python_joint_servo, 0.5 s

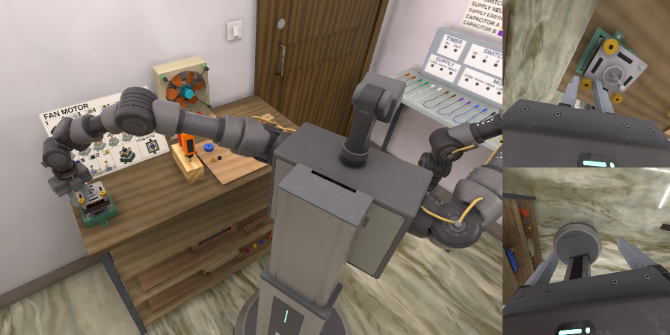R joints 127 15 -134 144 -43 -1 -156, 342 -180 914, 0 0 -100, 0 -100 0, 110. L joints 56 140 -138 60 -28 53 -64, -330 736 946, 0 1 -100, 100 -6 0, 28. Torso joints 678. Base. Camera -587 -133 1762, 61 42 -67, 58 -81 2
right.servo_j([2.212, 0.267, -2.334, 2.505, -0.757, -0.012, -2.726])
right.gripper.move(0.110)
left.servo_j([0.982, 2.452, -2.408, 1.052, -0.497, 0.918, -1.109])
left.gripper.move(0.028)
torso.move(0.678)
base.move(0.000, 0.000, 0.000)

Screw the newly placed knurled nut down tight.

right.servo_j([2.213, 0.266, -2.333, 2.505, -0.757, -0.012, -2.725])
left.servo_j([1.095, 2.468, -2.217, 0.931, -0.919, 0.836, -0.302])
